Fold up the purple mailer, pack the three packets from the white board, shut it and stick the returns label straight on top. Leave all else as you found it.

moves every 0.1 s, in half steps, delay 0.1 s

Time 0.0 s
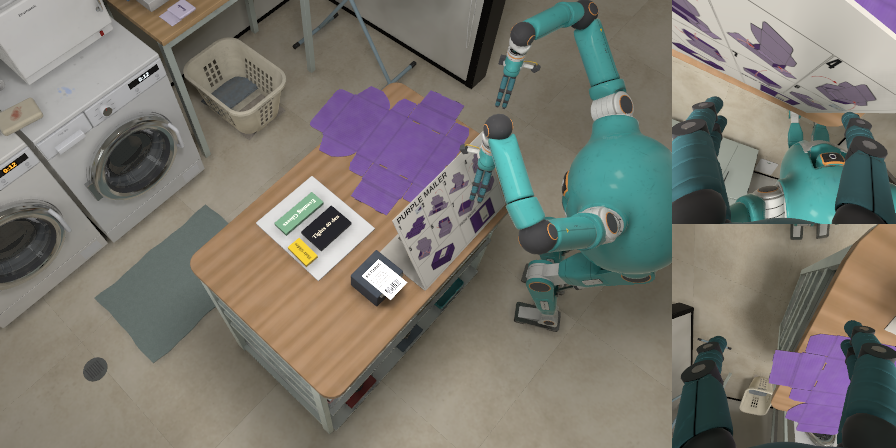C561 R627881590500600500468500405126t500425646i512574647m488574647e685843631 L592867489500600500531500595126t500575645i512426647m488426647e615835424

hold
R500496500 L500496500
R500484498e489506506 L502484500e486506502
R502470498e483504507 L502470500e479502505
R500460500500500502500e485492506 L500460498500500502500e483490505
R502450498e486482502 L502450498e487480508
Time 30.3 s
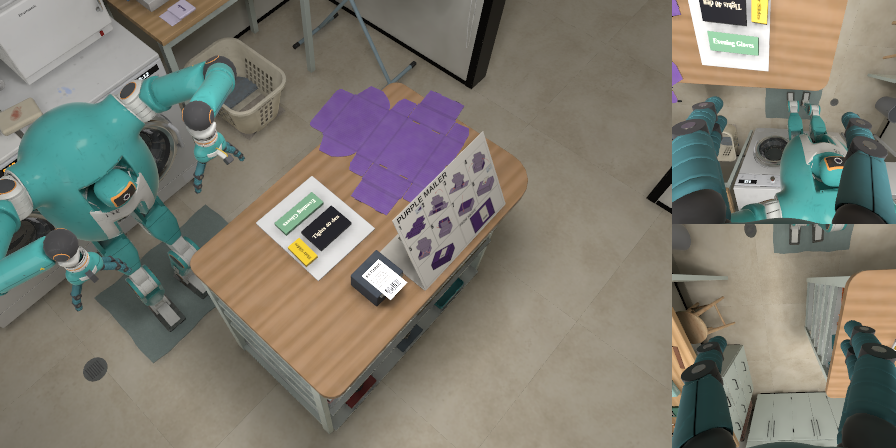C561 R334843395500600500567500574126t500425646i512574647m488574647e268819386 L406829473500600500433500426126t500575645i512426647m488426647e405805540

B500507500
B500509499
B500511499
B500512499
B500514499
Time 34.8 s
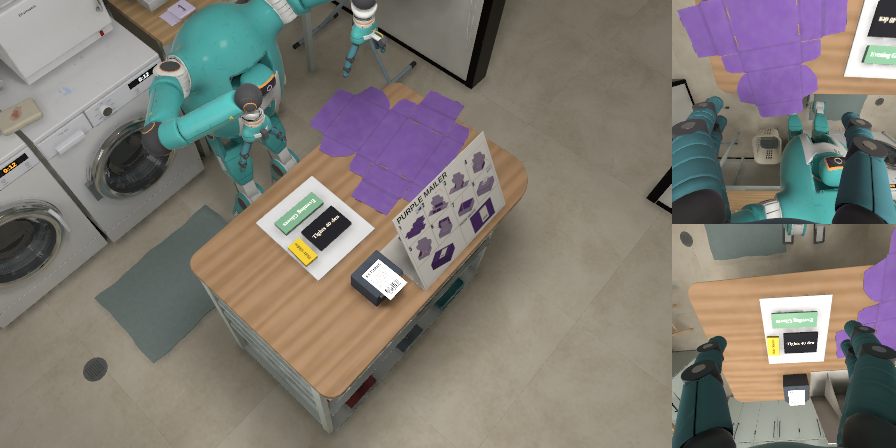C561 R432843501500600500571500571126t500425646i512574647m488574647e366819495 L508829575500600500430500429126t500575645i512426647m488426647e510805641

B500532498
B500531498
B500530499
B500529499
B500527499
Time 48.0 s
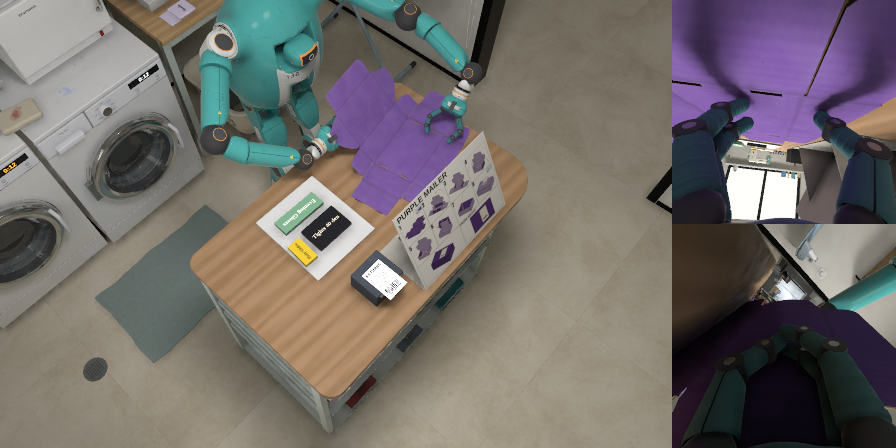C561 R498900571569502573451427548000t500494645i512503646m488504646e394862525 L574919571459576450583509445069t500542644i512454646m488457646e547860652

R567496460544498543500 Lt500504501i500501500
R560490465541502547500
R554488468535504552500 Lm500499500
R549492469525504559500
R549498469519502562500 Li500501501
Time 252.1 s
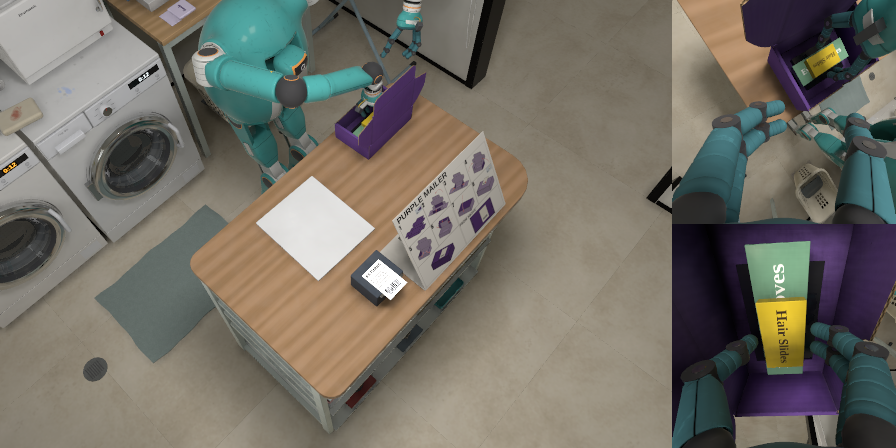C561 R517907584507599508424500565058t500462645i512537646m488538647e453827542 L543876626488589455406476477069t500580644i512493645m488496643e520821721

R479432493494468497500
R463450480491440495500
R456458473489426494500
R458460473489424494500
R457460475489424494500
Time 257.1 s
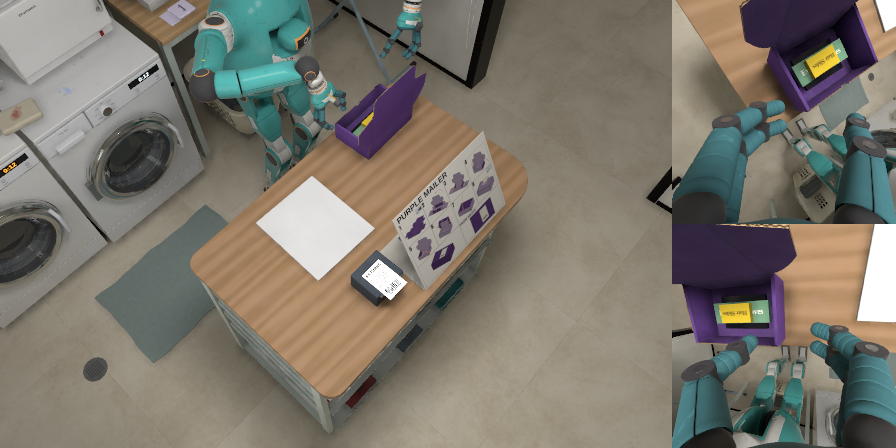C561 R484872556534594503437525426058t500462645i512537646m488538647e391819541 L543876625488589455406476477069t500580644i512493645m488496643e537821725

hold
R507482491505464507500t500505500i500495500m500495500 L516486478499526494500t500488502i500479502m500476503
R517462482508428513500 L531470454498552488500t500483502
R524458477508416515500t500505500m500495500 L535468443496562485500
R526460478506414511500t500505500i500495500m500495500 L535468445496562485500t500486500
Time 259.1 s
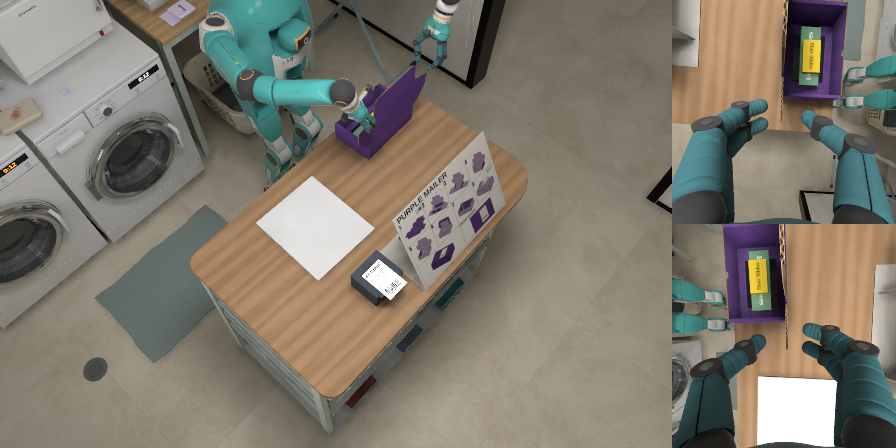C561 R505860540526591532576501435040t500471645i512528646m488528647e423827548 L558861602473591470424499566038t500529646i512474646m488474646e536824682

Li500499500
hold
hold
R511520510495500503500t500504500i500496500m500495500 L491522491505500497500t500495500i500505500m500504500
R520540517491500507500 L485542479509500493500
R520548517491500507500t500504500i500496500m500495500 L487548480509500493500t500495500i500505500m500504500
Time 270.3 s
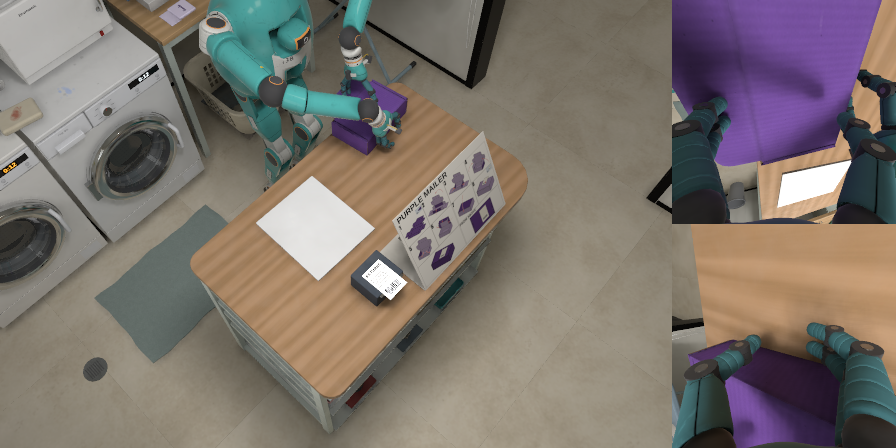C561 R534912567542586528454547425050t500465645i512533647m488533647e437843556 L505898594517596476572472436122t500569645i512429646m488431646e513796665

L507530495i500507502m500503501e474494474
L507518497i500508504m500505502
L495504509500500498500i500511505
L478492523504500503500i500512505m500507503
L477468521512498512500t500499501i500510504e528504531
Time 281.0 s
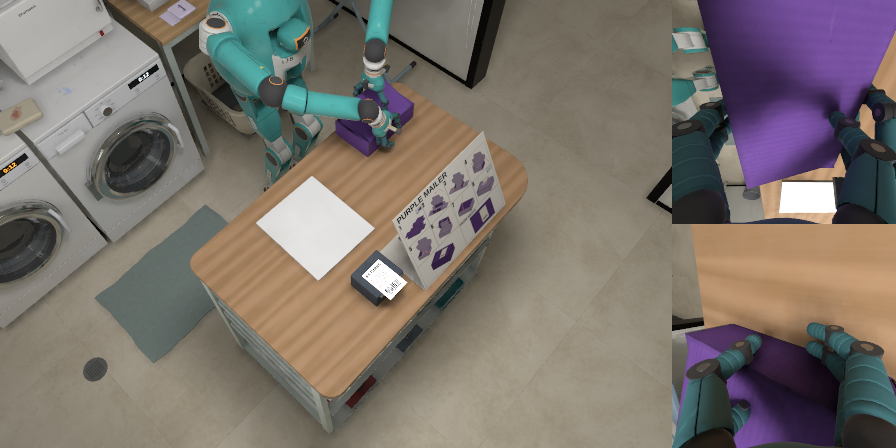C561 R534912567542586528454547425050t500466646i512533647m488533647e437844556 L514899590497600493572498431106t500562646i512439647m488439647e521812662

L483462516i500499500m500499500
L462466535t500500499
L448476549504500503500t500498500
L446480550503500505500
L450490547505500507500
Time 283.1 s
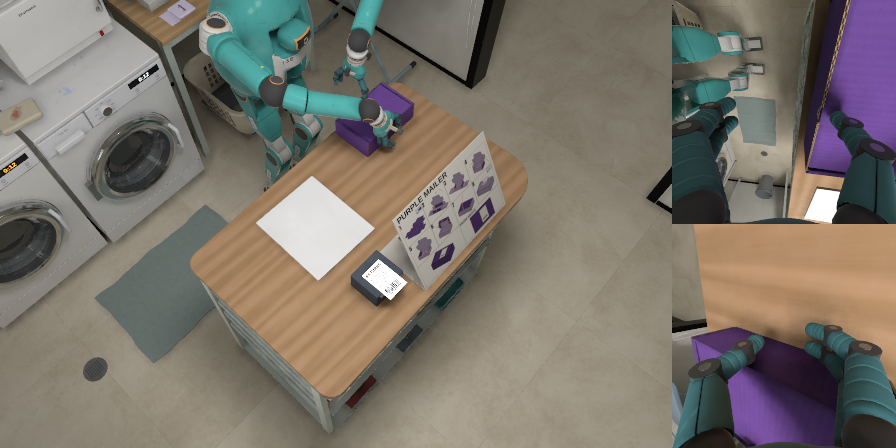C561 R535909565542586528453547425042t500471646i512530647m488530647e438843556 L496899607488599502572510431100t500559646i512442647m488441647e522805669

R486408488481524503500i500495500m500494500 L525462506497502504500t500496500i500511500m500511500
R479402491479528505500i500499500m500499500 L567472514493502505500t500496500i500511500m500511500
R457424493488524502500t500507498i500496499m500496499 L598480521489502508500t500495500i500511500m500511500
R418462495505516493500t500501500i500498500m500499500 L608480523489504508500t500492500i500512500m500511500
R387490497516512486500t500499500 L606480522489504508500t500491500i500512500m500512500
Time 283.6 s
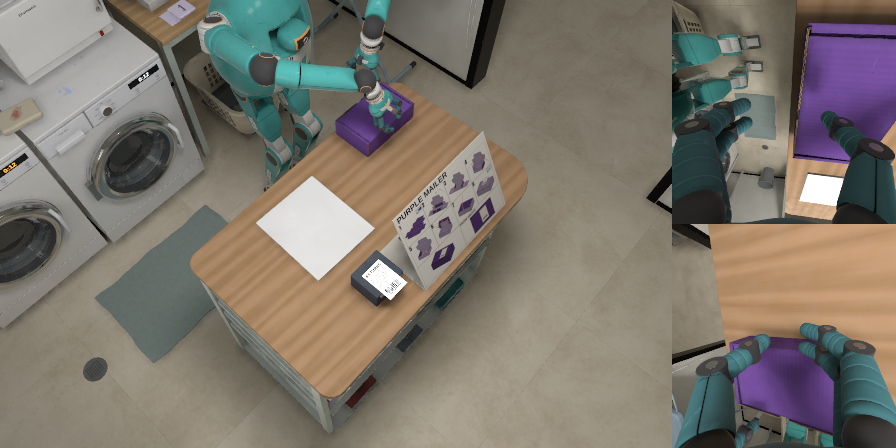C561 R530885561544590507437536431031t500477646i512525646m488524647e432819556 L509889610484599497571509430076t500550646i512457647m488457647e528805680

R377496499521508485500 L602478520489504506500t500491500i500512500m500512500e524520552
R379496496523508485500 L604476524484504510500t500492500i500512500m500512500e521522550
R385498486525508484500 L605474526479506515500t500489500i500506500m500506500
R411500458525510482500 L604468524471508520500t500488500i500506500m500506500
R452510420527510480500 L598468521462510524500t500488500
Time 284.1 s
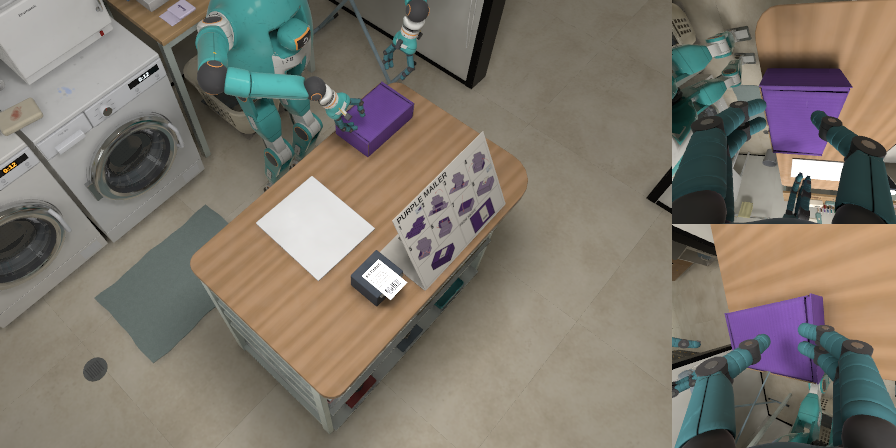C561 R498883560558580517438557446030t500476645i512523647m488523647e394814543 L538882615473595484567506426047t500538646i512474647m488473647e535812695

R486514393527510480500 L575472516466508521500t500498499i500504499m500504499
R506514384525510482500 L535488507484504512500t500495498i500506498m500507498
R512512384523510481500 Lt500498499i500502499m500502499
R514514385523510481500 Lt500492499i500504499m500504499
R515514387523510481500 Lt500489498i500506499m500506499
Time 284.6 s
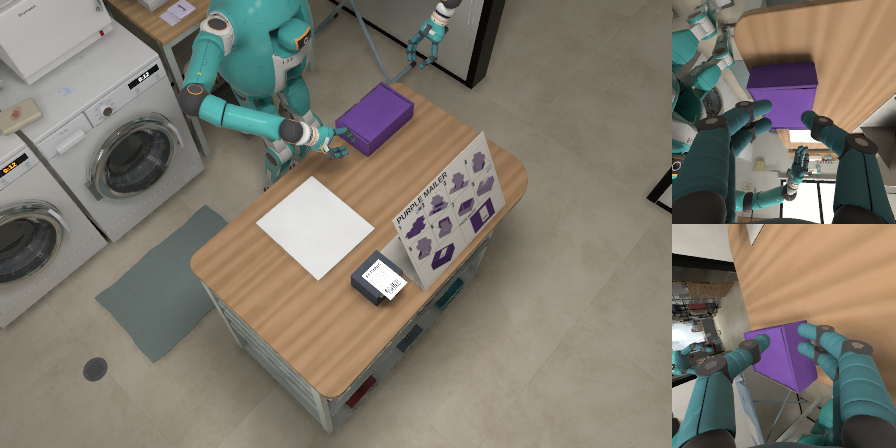C561 R493885533574562526446578468030t500476645i512523647m488523647e380833537 L553877618458585467562500421030t500527645i512479646m488480646e539821701

R515514389521510481500e545564497 Lt500488497i500508498m500508498
R512510411515508484500e547548499 Lt500502501i500496501m500496501
R507504455507504493500
hold
hold
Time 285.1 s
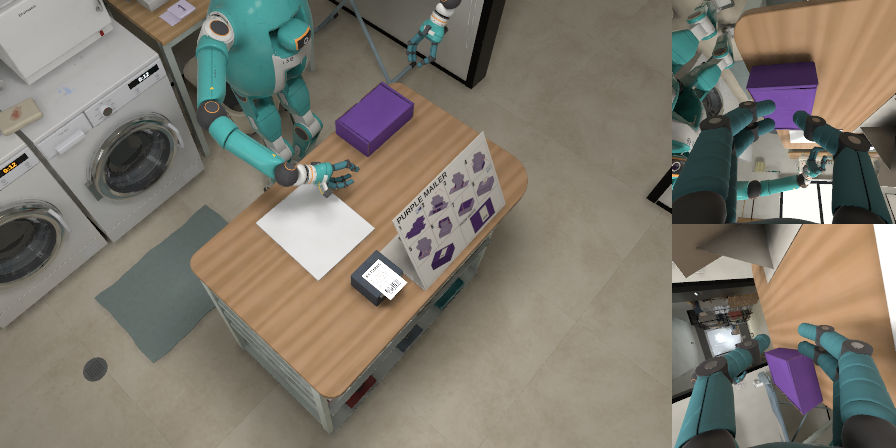C561 R496888508583547530456588484030t500476645i512523647m488523647e390848536 L553877618458585467562500421023t500521644i512481646m488481646e539821701

L500500500
hold
hold
R500500498 L498500498
R500500498 L498500498
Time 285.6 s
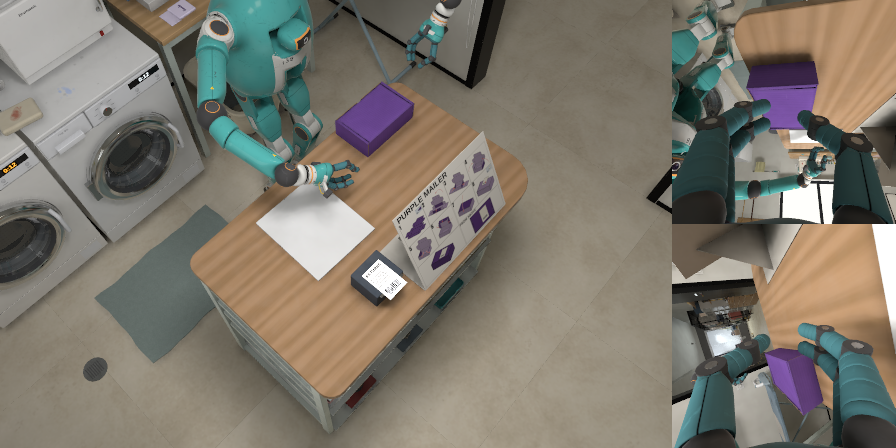C561 R496888508583547530456588484030t500476645i512523647m488523647e390847536 L553877618458585467562500421030t500524645i512477646m488477646e539821701

hold
hold
hold
B500498500
B500497500
B500495500
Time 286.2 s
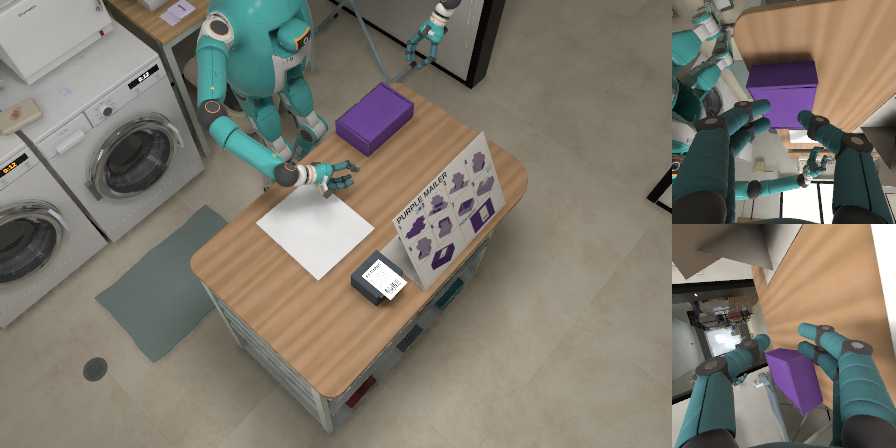C561 R496887507583547530456588484030t500476645i512523647m488523647e390848536 L553877618458585467562500421030t500524645i512477646m488477646e539821701

B500493500
B501491500
B501490500
B501488499
B500486499
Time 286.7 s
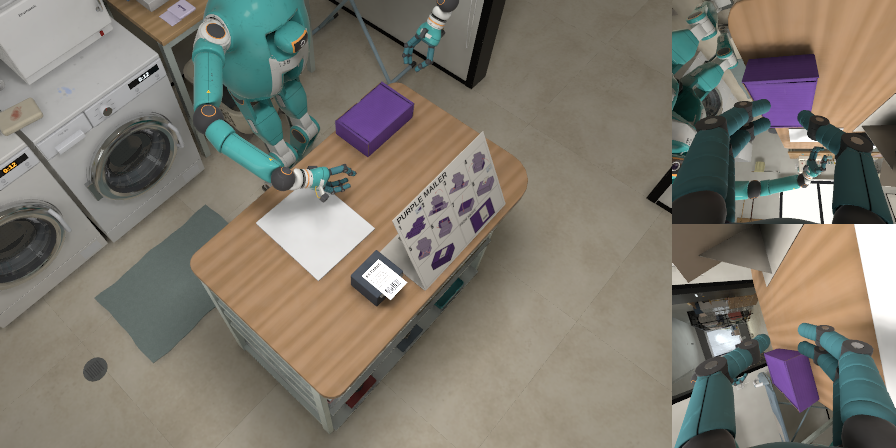C561 R493888504583547530455588484030t500476645i512523647m488523647e388848533 L550877614458585467562500421030t500524645i512477646m488477646e537821697

B500485500
B501483500
B501481500
B501480499
B501479499
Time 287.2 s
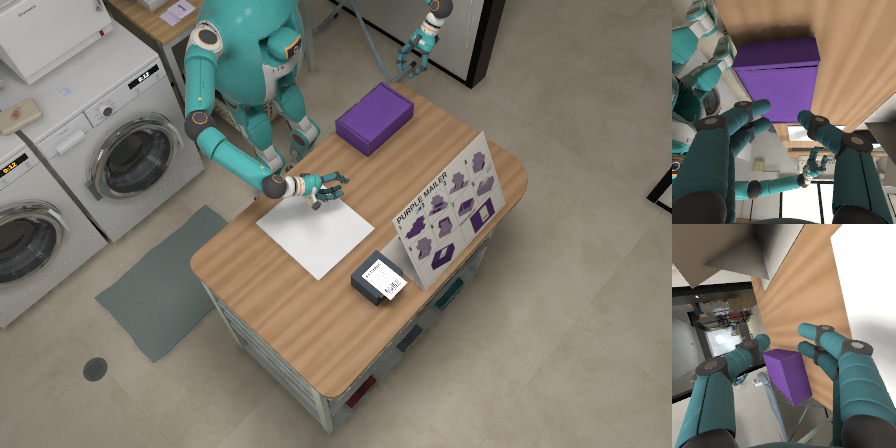C561 R487888496583547530455588484030t500476645i512523647m488523647e382848526 L544877606458585467562500421030t500524645i512477646m488477646e531821690

L500500500 B501477499
B501475500
B501474500
L498500498 B501473499
B501472499
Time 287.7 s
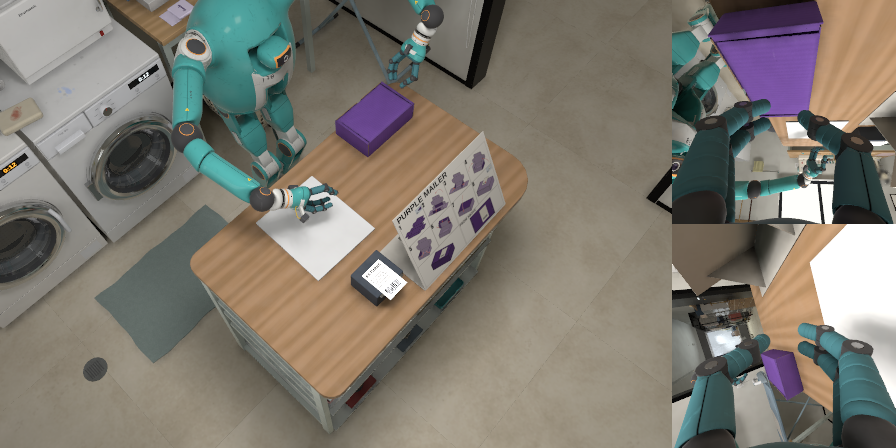C561 R478888485583547529455588484030t500476645i512523647m488523647e374848516 L535877595458585467562500421030t500524645i512477646m488477646e523821680

B502470499
B502469500
B501468500
B501467499
B501466499
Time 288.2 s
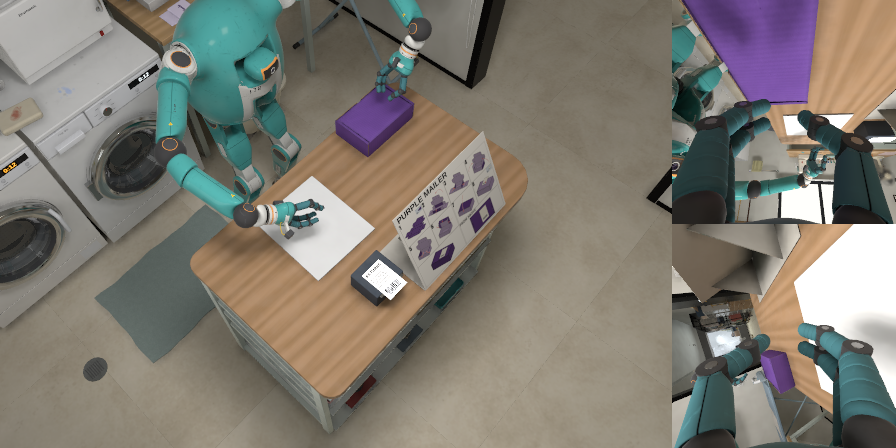C561 R467888472583547529455588485030t500476645i512523647m488523647e363848503 L525877581458585467561500421030t500524645i512477646m488477646e513821666

B502465499
B502464499
B502463499
B502463499
B501462499
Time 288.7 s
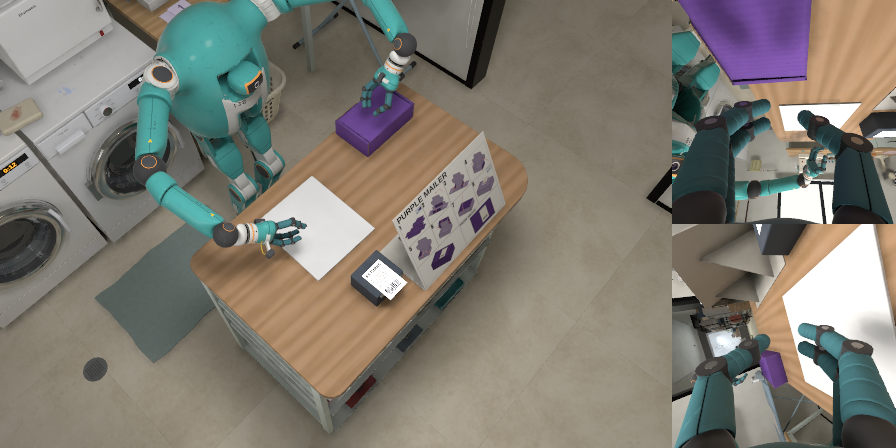C561 R454888456583547529455588485030t500476645i512523647m488523647e350848488 L512877565458585468561500421030t500524645i512477646m488477646e501821650

B501461499
B502461499
B502461499
B502461499
B502460499
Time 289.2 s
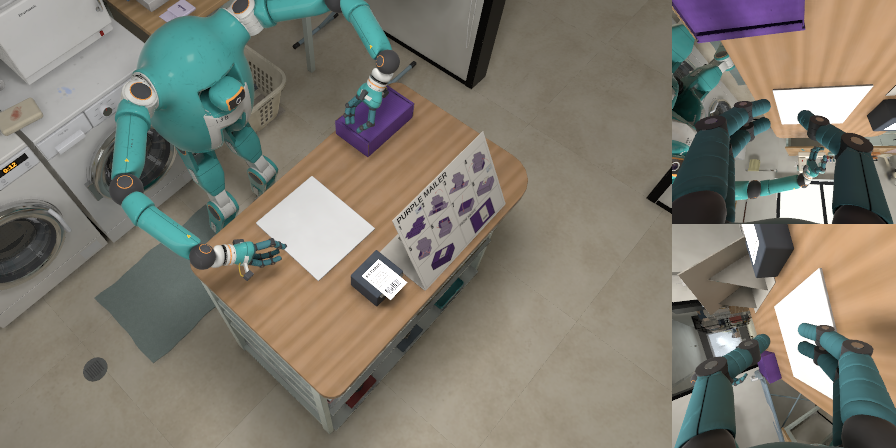C561 R440888439583547529455588485030t500476645i512523647m488523647e336848471 L498877548458585468561500421030t500524645i512477646m488477646e487821633

B502460499
B502460500
B501460500
B501460499
R500500500 B502460499
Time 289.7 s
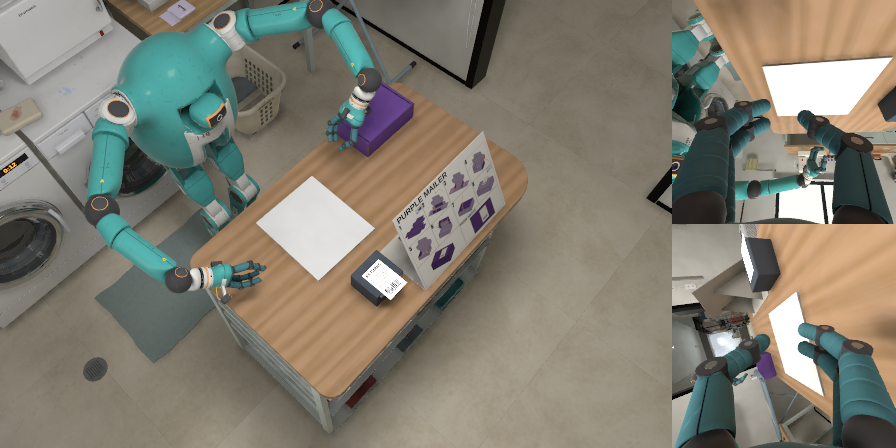C561 R425888421583547528455588485030t500476645i512523647m488523647e322848454 L484877530458585468561500420030t500524645i512477646m488477646e473821616

B502460499
B502460499
B502461499
B502462499
B501462499
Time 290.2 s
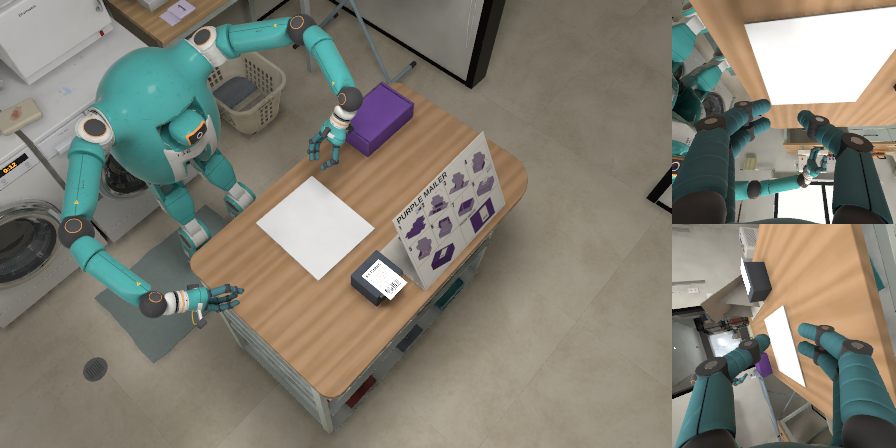C561 R411888404584547528455588485030t500476645i512523647m488523647e308848437 L470877513458585468560500420030t500524645i512477646m488477646e460821598

B501462499
B502463499
B502464499
B502465499
B501466499
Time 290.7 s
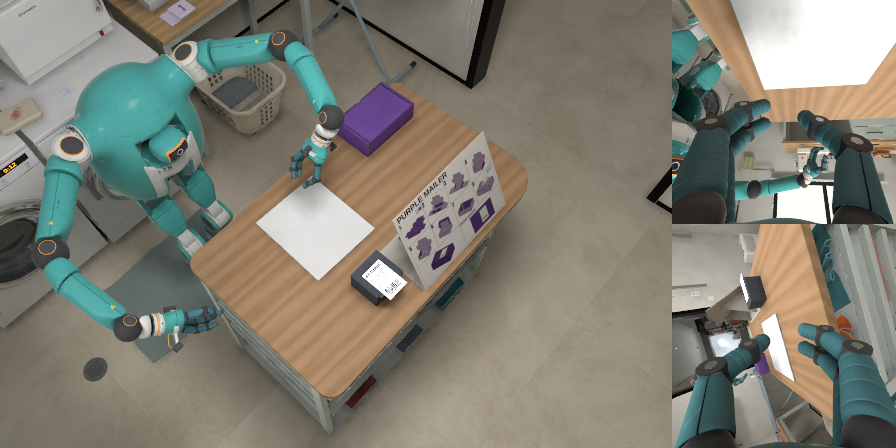C561 R397888388584547528455588485030t500476645i512523647m488523647e294848421 L457877496457585468560500420030t500524645i512477646m488477646e446821581

B501467499
B501468500
B502469500
B502470499
B501471499
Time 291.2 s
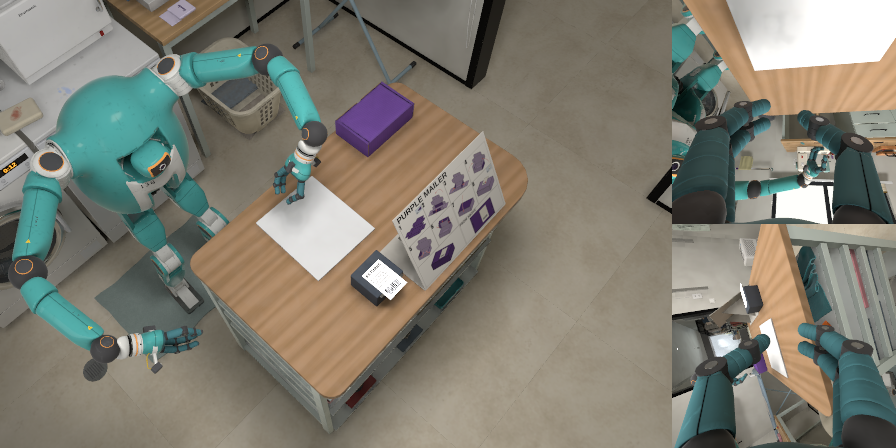C561 R385888374584547528455588485030t500476645i512523647m488523647e282848407 L445877482457585468560500420030t500524645i512477646m488477646e435821567

B501472499
B501473500
B501475500
B501477499
B501478499
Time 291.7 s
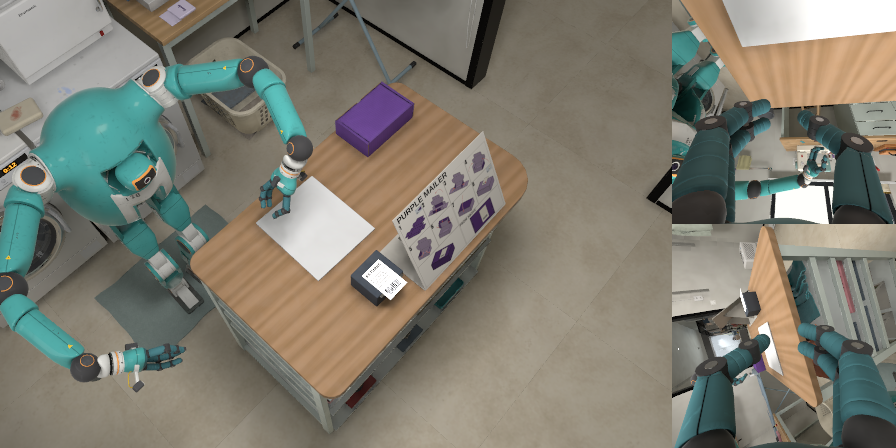C561 R375888362584547527455588486030t500476645i512523647m488523647e272848395 L435877470457585468560500420030t500524645i512477646m488477646e425821555

B501479500
B501481500
B501483499
B501485499
B500486500
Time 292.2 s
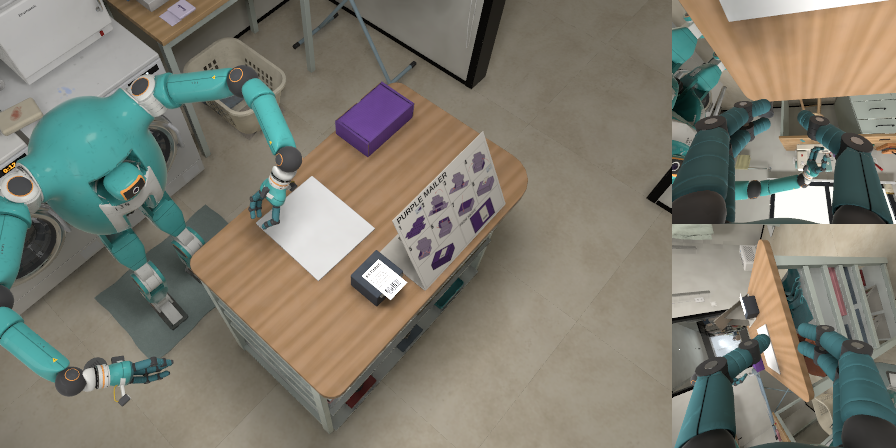C561 R368888354584547527455588486030t500476645i512523647m488523647e265848387 L428877462457585469559500420030t500524645i512477646m488477646e418821546

B500487500
B501489500
B501491500
B500493500
B500495500
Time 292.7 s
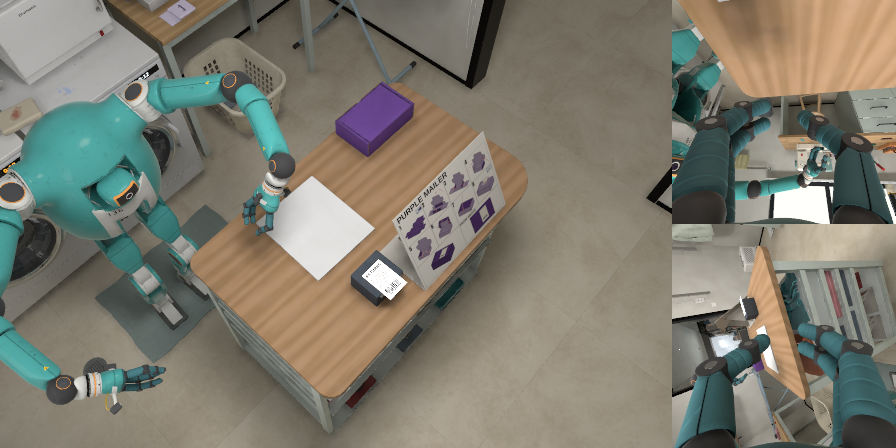C561 R364888349584547527455588486030t500476645i512523647m488523647e260848382 L425877457457585469559500420030t500524645i512477646m488477646e414821541

B500496500
hold
hold
B500498503
B500495507
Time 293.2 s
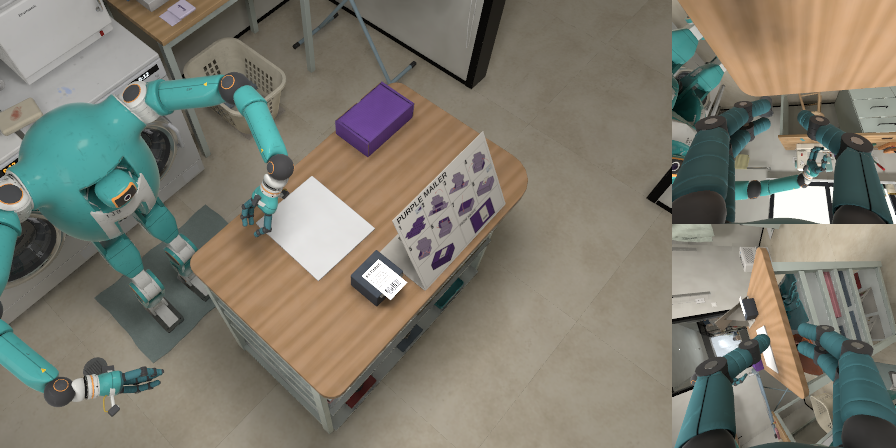C561 R363888348584547527455588486030t500476645i512523647m488523647e259848380 L424877456457585468559500420030t500524645i512477646m488477646e413821540

B500493511
B500491514
B500488518
B501486522
B501484525
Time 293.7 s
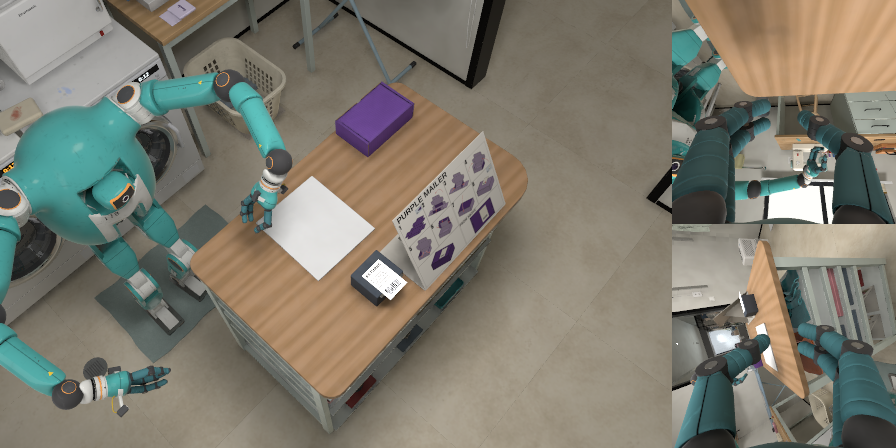C561 R369888349582547532456588483030t500476645i512523647m488523647e262848376 L423877460459585466564500423030t500524645i512477646m488477646e408821542

B500481528
B500479532
B501478535
B501476537
B501474540
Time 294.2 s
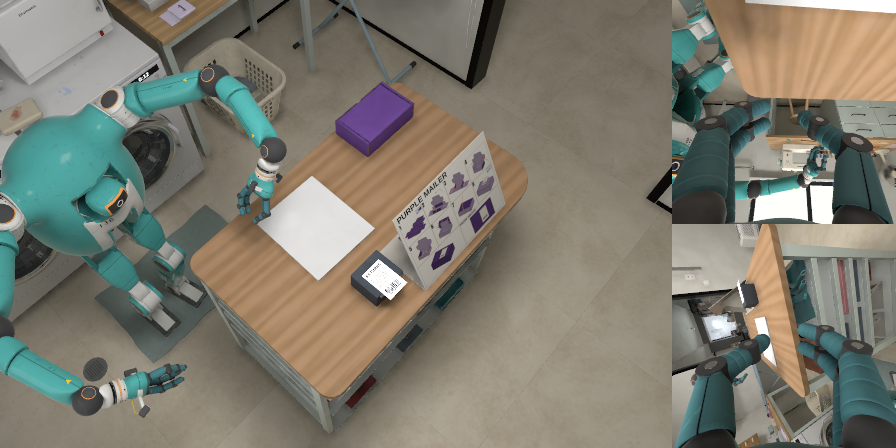C561 R380887350578547541458588478030t500476645i512523647m488523647e271848365 L421877467463585461573500431030t500524645i512477646m488477646e397821547

B501472543
B501470546
B501469548
B502468550
B502466552
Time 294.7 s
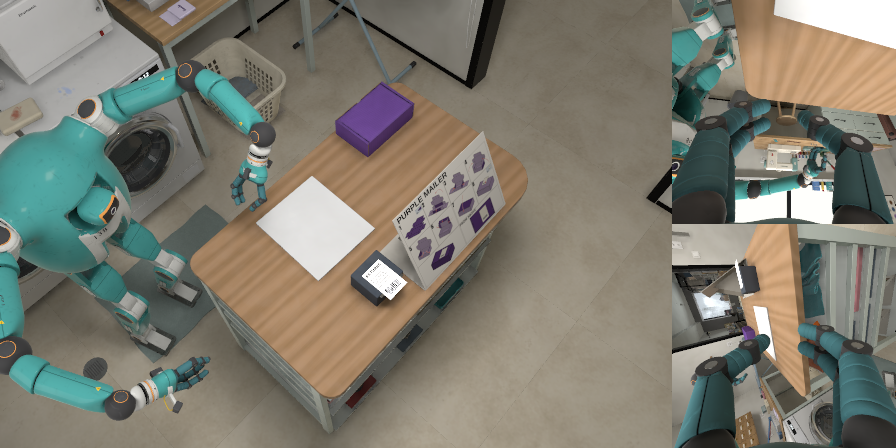C561 R397888355569547554463588471030t500476645i512523647m488523647e286848351 L416877478471585456583500445030t500524645i512477646m488477646e380821552

B502465554
B502464556
B502463557
B502462558
B502462559
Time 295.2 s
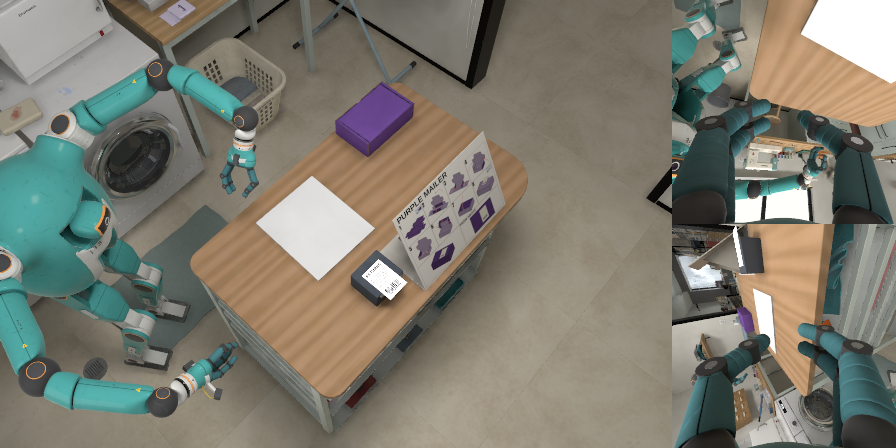C561 R415888365556547568470588464030t500476645i512523647m488523647e308848338 L409877489481585450593500464030t500524645i512477646m488477646e357821554

B502461561
B502461561
B502461561
B502461561
B502460561
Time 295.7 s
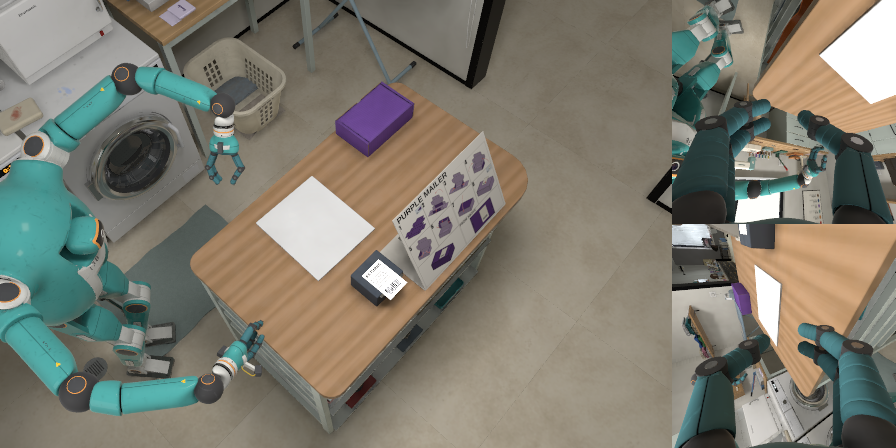C561 R433888381539547579479588458030t500476645i512523647m488523647e334848329 L397877500493585447599500487030t500524645i512477646m488477646e332821551

B502460560
B502461560
B502462559
B502463558
B502463557
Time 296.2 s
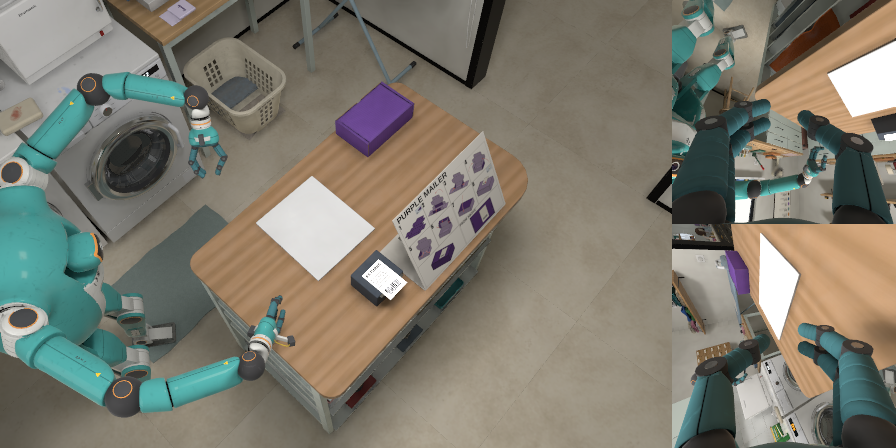C561 R446888399520547586489588454030t500476645i512523647m488523647e362848326 L384877507505585447600500510030t500524645i512477646m488477646e309821541

B502464556
B502465554
B502466552
B502468550
B501470548
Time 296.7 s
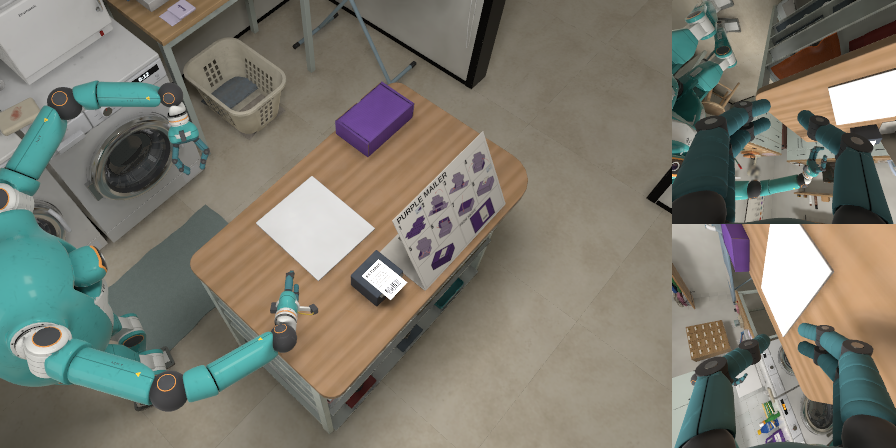C561 R454888419501547588499588453030t500476645i512523647m488523647e388848330 L371877511516585449595500530030t500524645i512477646m488477646e290821529

B501471545
B501472542
B501474540
B501476537
B501478534
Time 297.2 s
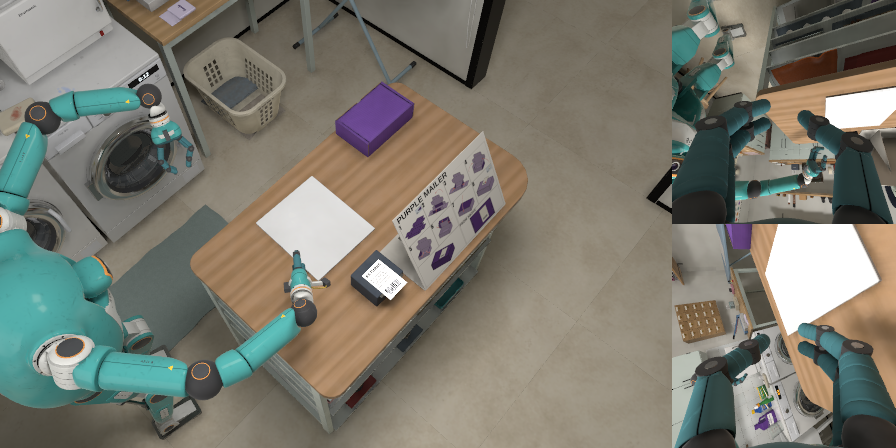C561 R458888435487547587507588453030t500476645i512523647m488523647e407848336 L360877512524585453589500546030t500524645i512477646m488477646e277821516

B500480531
B500482528
B500484525
B500486521
B500489517
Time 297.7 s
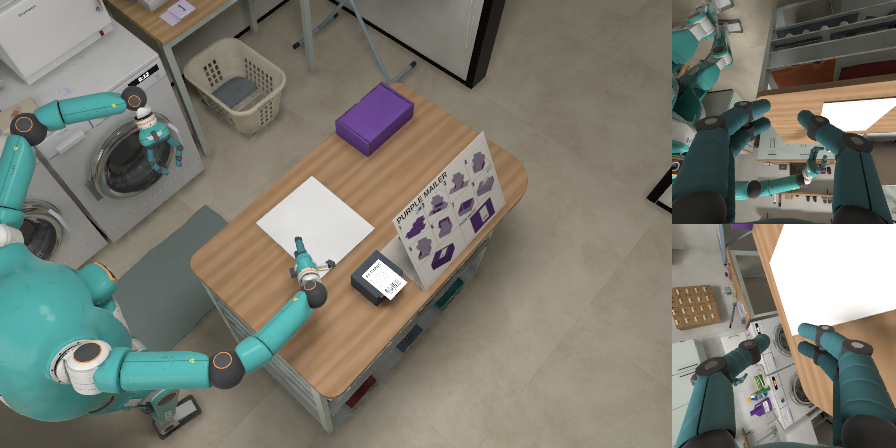C561 R458888446477547585512588454030t500476645i512523647m488523647e420848343 L353877511529585456583500555030t500524645i512477646m488477646e270821506

B501491514
B501493511
B500496507
hold
hold
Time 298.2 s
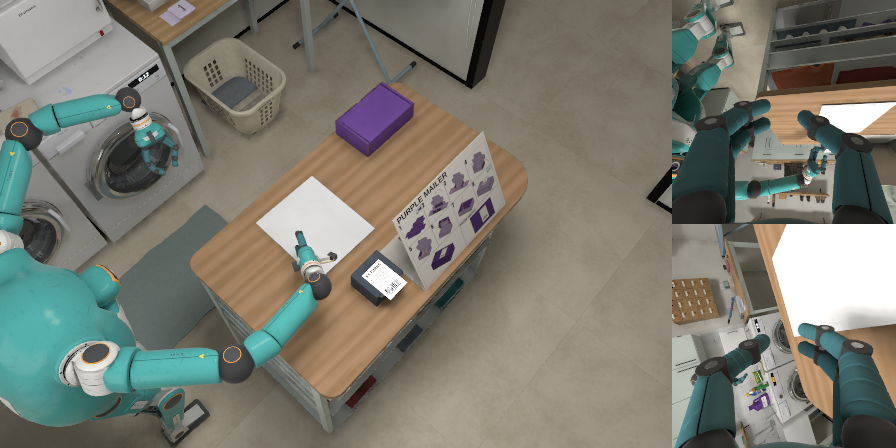C561 R458888450473547584514588455030t500476645i512523647m488523647e425848346 L351877511531585457581500559030t500524645i512477646m488477646e267821501

hold
hold
hold
hold
hold
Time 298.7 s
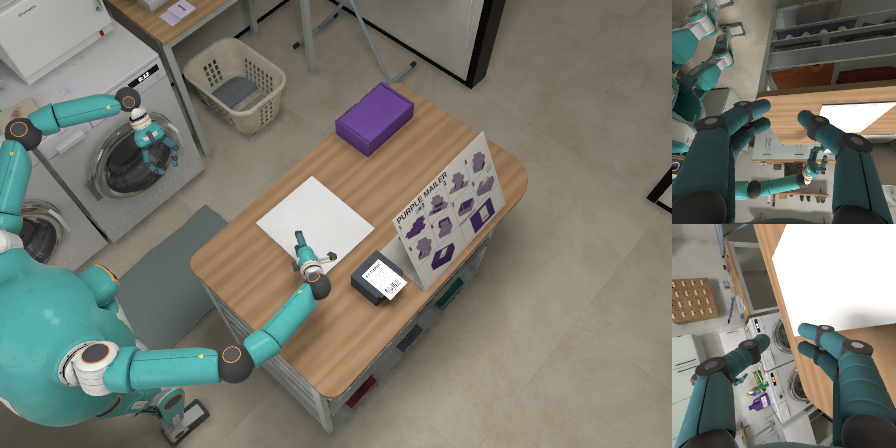C561 R458888450474547584514588455030t500476645i512523647m488523647e425848346 L350877511531585457581500559030t500524645i512477646m488477646e267821501

hold
B500499500
B500497501
B500495502
B499492502
B499489502
B499487503
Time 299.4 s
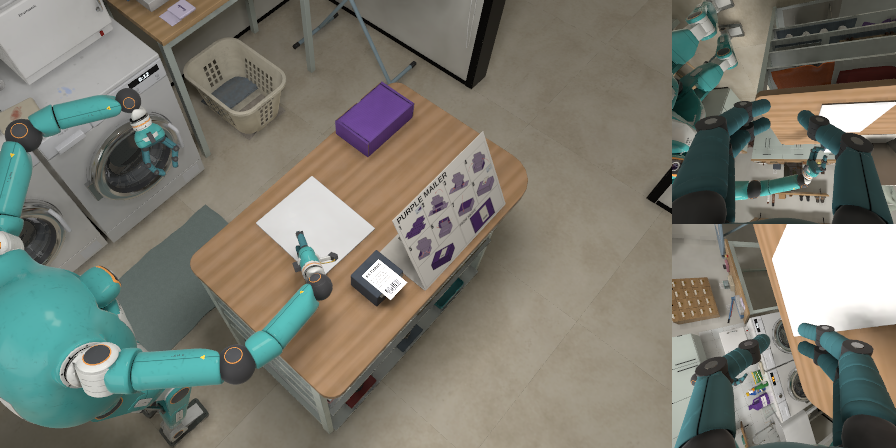C561 R459888449473547584514588455030t500476645i512523647m488523647e426848345 L351877510531585457581500559030t500524645i512477646m488477646e268821499

B499485504
B499482505
B499480506
B498478506
B498477506
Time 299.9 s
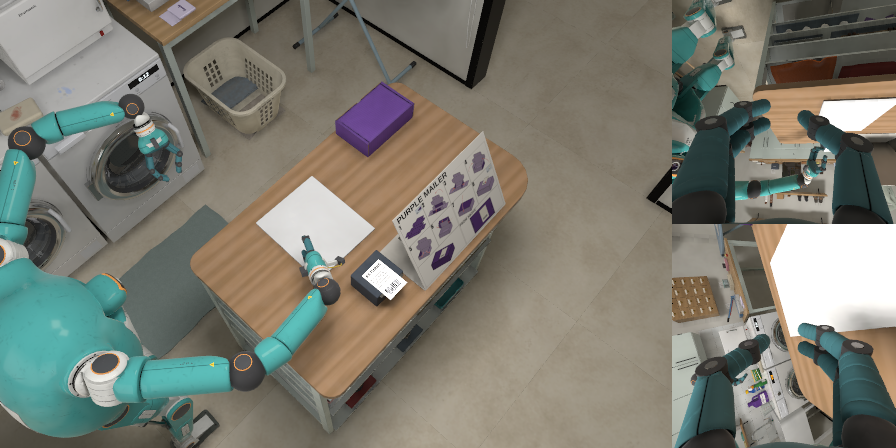C561 R464888445472547584515588455030t500476645i512523647m488523647e433848341 L355877504532585458580500560030t500524645i512477646m488477646e272821492

B498475507
B498472508
B498470508
B498469508
B498468508
